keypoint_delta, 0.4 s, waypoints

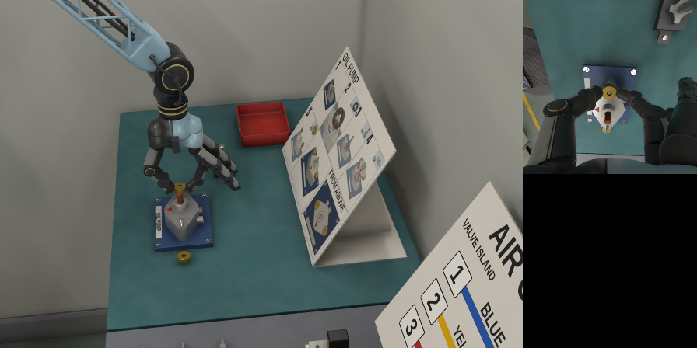R -203 1019 1388, -1 100 0, 99 1 11, 21, tips 0 -24 175, 30 116 164, 0 20 178, -30 116 164. Camera 1091, -2 58 81, 100 3 0

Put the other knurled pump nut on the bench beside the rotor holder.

R500496500515501502485501499t500511497i500488508m500483493r500488508
